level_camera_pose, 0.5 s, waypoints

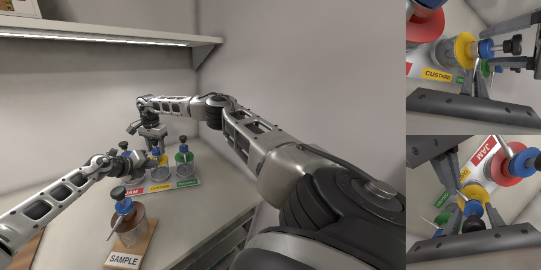R -207 347 496, 0 100 0, -94 0 34, 54. L -197 373 434, 46 54 71, 64 -75 15, 7. Base. Head -48 29. Camera 1371, 0 48 88, 100 0 0
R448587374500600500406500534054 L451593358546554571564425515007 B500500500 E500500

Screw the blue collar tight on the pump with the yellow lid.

R448587374500600500407500536031 L451593358546554570564425515000
